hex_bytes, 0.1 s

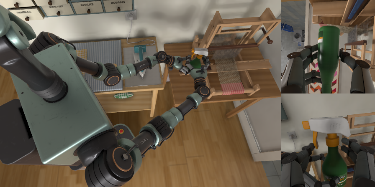R 315 756 582, 5 1 100, 100 5 -5, 69, tips 0 -43 145, 12 43 146, -12 42 147. L 318 856 586, 93 37 -4, 5 0 100, 44, tips 0 32 145, 12 -30 146, -12 -30 147. Camera 1866, -2 91 42, 100 2 0

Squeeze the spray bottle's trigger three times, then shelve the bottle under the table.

80980175880080080078880080C800800800800800800800800800800800800800C41800800800800800800800800800
